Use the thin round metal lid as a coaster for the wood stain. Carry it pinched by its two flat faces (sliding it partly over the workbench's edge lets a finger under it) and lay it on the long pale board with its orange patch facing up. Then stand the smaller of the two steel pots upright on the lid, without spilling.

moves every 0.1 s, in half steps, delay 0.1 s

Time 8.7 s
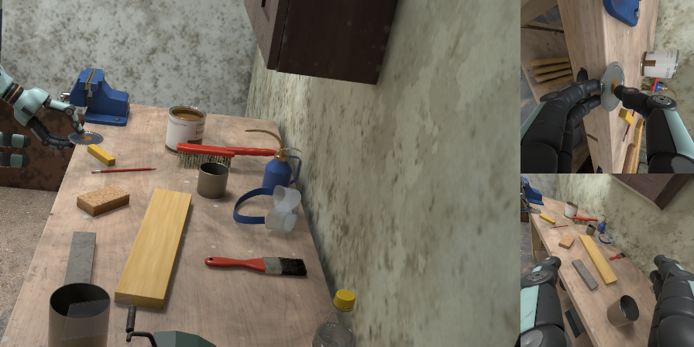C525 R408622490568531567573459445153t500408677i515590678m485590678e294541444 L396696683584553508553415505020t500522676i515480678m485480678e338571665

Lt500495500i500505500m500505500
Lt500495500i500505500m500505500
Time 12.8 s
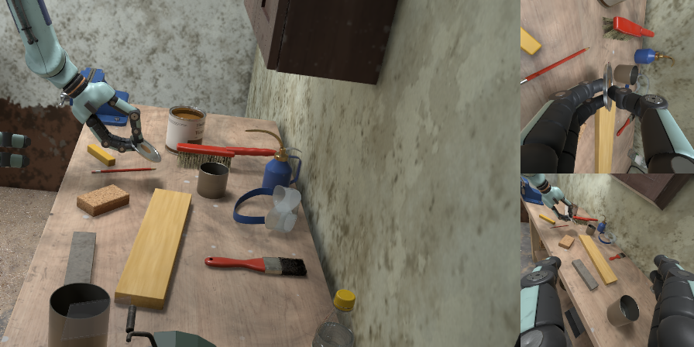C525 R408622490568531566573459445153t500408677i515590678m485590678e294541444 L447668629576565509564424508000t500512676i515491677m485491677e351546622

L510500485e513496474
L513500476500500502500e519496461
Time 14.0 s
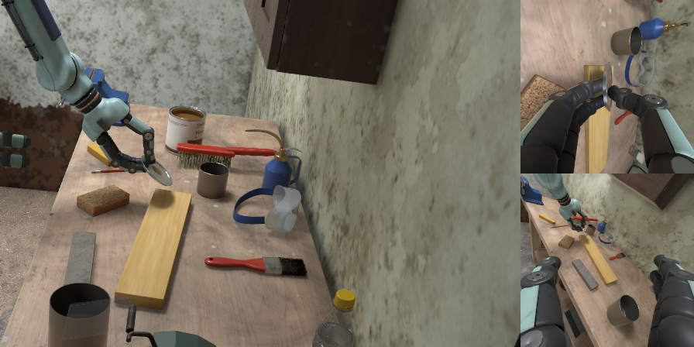C525 R408622490568531566573459445153t500408677i515590678m485590678e294541444 L459668600570570509570429510000t500512676i515491677m485491677e361546582

L528500395501500506500e496522400
L525500406499500506500e493522420
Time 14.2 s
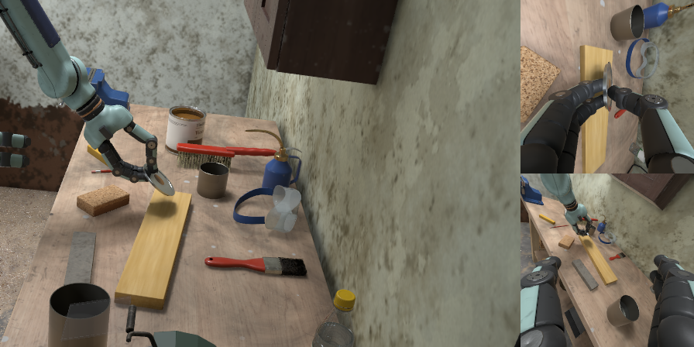C525 R408622490568531566573459445153t500408677i515590678m485590678e294540444 L462668588569572510571431510000t500512676i515491677m485491677e361548569

L522500422e494520440
L517500445498500502500e497514462
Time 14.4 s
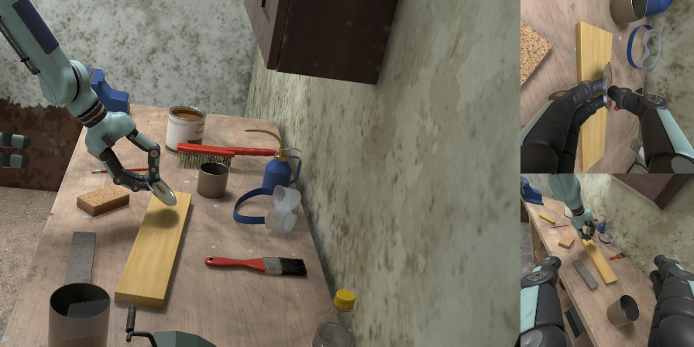C525 R408622489568531566573459445153t500408677i515590678m485590678e294540444 L464668578567574510573432510000t500512676i515491677m485491677e360550560

L510500466e499506480
L504500485
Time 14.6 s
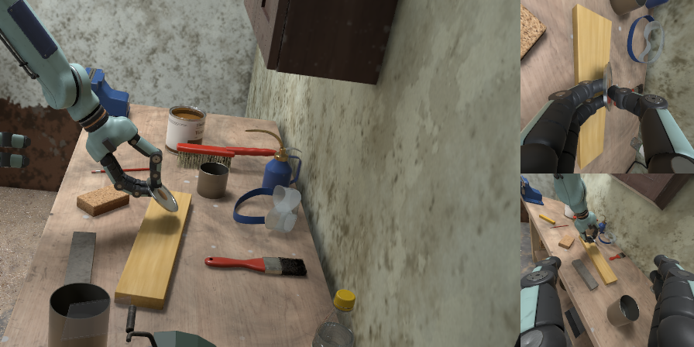C525 R408622489568531567573459445153t500408677i515590678m485590678e294541444 L466668573567574509573433511000t500512676i515491677m485491677e360552556

hold
L500500498500500500500
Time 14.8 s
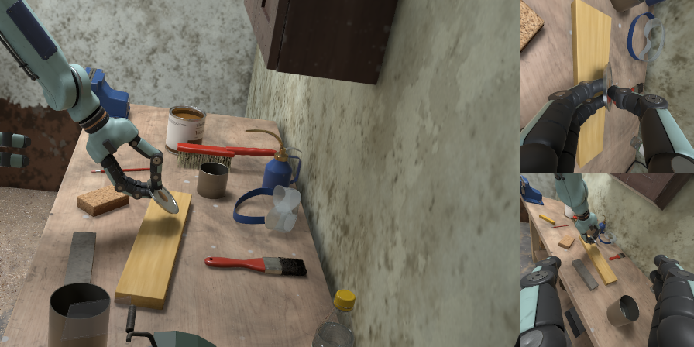C525 R408622490568531567573459445153t500408677i515590678m485590678e294540444 L466668572567574509573433511000t500512676i515491677m485491677e360552554

hold
L500498500i500507498m500507498
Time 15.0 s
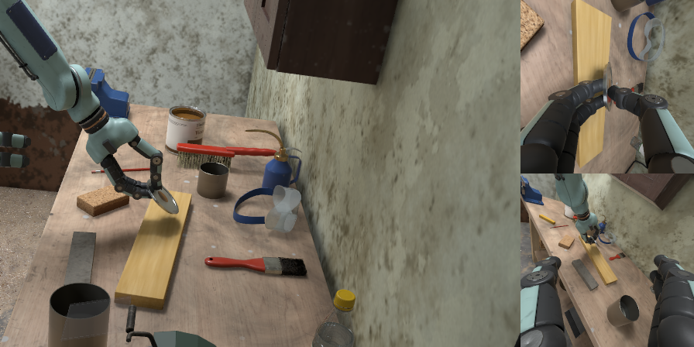C525 R408622490568531567573459445153t500408677i515590678m485590678e294541444 L466668572567574509573433511000t500512676i515491677m485491677e360552554

L500500502
L502508502
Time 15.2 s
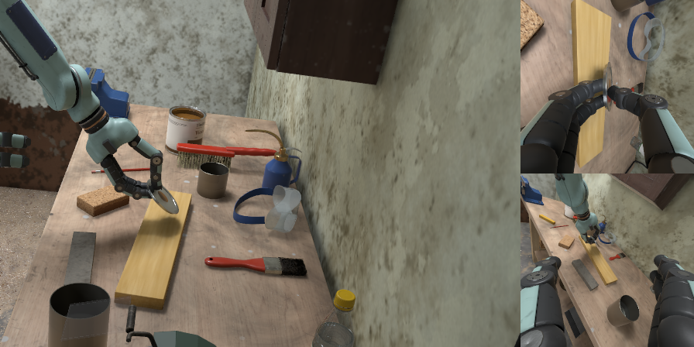C525 R408622490568531567573459445153t500408677i515590678m485590678e294541444 L466668572567574509573433511000t500511676i515490677m485490677e360552554

L502518502
L500528500
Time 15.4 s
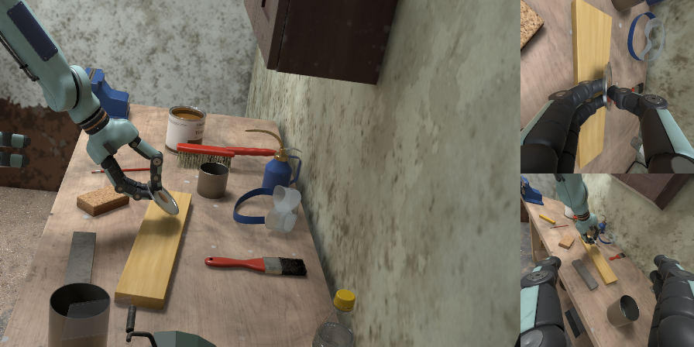C525 R408622490568531567573459445153t500408677i515590678m485590678e294541444 L466669572567574509573433511000t500511676i515490677m485490677e360553554

L494534499i500509497m500508497e514522472
L486534498e507524461
